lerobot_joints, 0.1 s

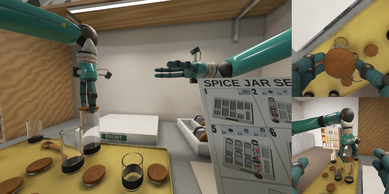R joints 113 84 -102 98 26 58 154, 515 -122 305, 0 100 0, 100 0 0, 120, tips 0 -69 146, 12 68 147, -12 68 147. L joints 116 57 -78 90 -81 90 -89, 556 136 175, 2 1 -100, -84 -53 -2, 52, tips 0 34 145, 12 -35 146, -12 -35 146. Torso joints 395. Base. Camera 188 -13 236, 99 -14 -8, -14 -99 0
{"right_j1.pos": 113.3, "right_j2.pos": 84.1, "right_j3.pos": -102.3, "right_j4.pos": 98.1, "right_j5.pos": 25.7, "right_j6.pos": 58.5, "right_j7.pos": 153.6, "right_grip.pos": 95, "right_thumb_x.pos": 0.0, "right_thumb_y.pos": -68.8, "right_thumb_z.pos": 145.7, "right_index_x.pos": 11.5, "right_index_y.pos": 68.2, "right_index_z.pos": 146.8, "right_middle_x.pos": -11.5, "right_middle_y.pos": 68.0, "right_middle_z.pos": 146.9, "left_j1.pos": 116.3, "left_j2.pos": 56.8, "left_j3.pos": -78.2, "left_j4.pos": 89.7, "left_j5.pos": -81.3, "left_j6.pos": 89.5, "left_j7.pos": -89.2, "left_grip.pos": 41, "left_thumb_x.pos": 0.0, "left_thumb_y.pos": 34.5, "left_thumb_z.pos": 145.2, "left_index_x.pos": 11.5, "left_index_y.pos": -34.5, "left_index_z.pos": 146.4, "left_middle_x.pos": -11.5, "left_middle_y.pos": -34.9, "left_middle_z.pos": 146.4, "t1.pos": 394.9, "forward.pos": 0.0, "left.pos": 0.0, "turn_left.pos": 0.0}

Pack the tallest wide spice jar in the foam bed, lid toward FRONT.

{"right_j1.pos": 113.3, "right_j2.pos": 84.2, "right_j3.pos": -102.3, "right_j4.pos": 98.2, "right_j5.pos": 25.7, "right_j6.pos": 58.5, "right_j7.pos": 153.6, "right_grip.pos": 95, "right_thumb_x.pos": 0.0, "right_thumb_y.pos": -68.7, "right_thumb_z.pos": 145.8, "right_index_x.pos": 11.5, "right_index_y.pos": 68.4, "right_index_z.pos": 146.8, "right_middle_x.pos": -11.5, "right_middle_y.pos": 68.2, "right_middle_z.pos": 146.9, "left_j1.pos": 118.7, "left_j2.pos": 56.5, "left_j3.pos": -77.0, "left_j4.pos": 88.5, "left_j5.pos": -79.6, "left_j6.pos": 92.3, "left_j7.pos": -89.1, "left_grip.pos": 29, "left_thumb_x.pos": 0.0, "left_thumb_y.pos": -3.2, "left_thumb_z.pos": 129.7, "left_index_x.pos": 11.5, "left_index_y.pos": -4.8, "left_index_z.pos": 137.6, "left_middle_x.pos": -11.5, "left_middle_y.pos": -3.9, "left_middle_z.pos": 137.4, "t1.pos": 395.0, "forward.pos": 0.0, "left.pos": -0.1, "turn_left.pos": 0.0}
